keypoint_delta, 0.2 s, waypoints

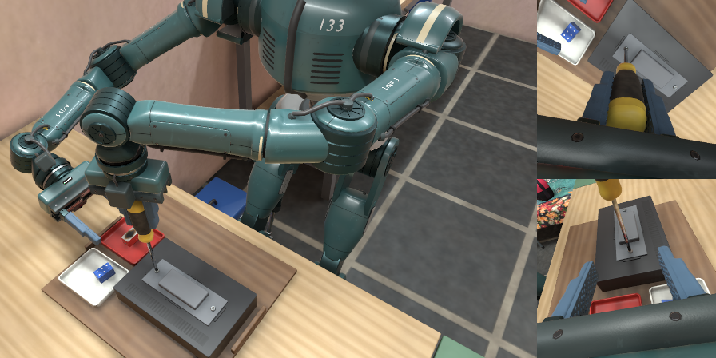R -289 638 501, 77 37 -52, -56 1 -83, 66. L -206 563 453, -1 100 0, 99 1 -17, 29. Base. Camera 773, 0 72 69, 100 0 0

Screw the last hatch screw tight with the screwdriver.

R500500500 L501501499470499495534501503 B500500500
